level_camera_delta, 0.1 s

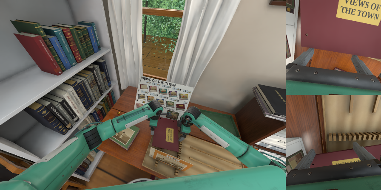R 271 703 344, -5 100 0, -21 -1 -98, 110. L 90 703 386, 4 100 -1, -21 -1 -98, 110. Base. Head -6 45. Camera 774, 1 71 70, 100 -2 0

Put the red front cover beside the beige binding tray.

R522503477500516503500 L543502492499514497501 B500500500 E500501
